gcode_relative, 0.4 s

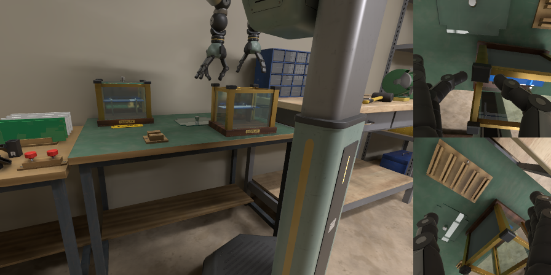R 454 -352 1064, -1 0 -100, -93 -38 1, 126, tips 0 -75 145, 23 74 147, 0 74 147, -23 74 147. L 431 -64 1019, 1 2 -100, -29 -96 -2, 37, tips 0 26 142, 23 -86 142, 0 -29 146, -23 -82 143. Base. Camera -314 620 1027, 72 -63 -29, -65 -76 3

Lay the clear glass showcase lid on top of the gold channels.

T1 G91 G1 X0.2 Y-0.3 Z-0.1 A-0.4 B0.2 C0.0 S126.1
T2 G91 G1 X79.1 Y4.2 Z-27.3 A-0.6 B0.3 C28.4 S42.6
T2 M100 (thumb) 0.0 4.7 2.5
T2 M100 (index) 0.0 -8.9 -6.9
T2 M100 (middle) 0.0 -1.0 -0.2
T2 M100 (ring) 0.0 -14.8 -9.9
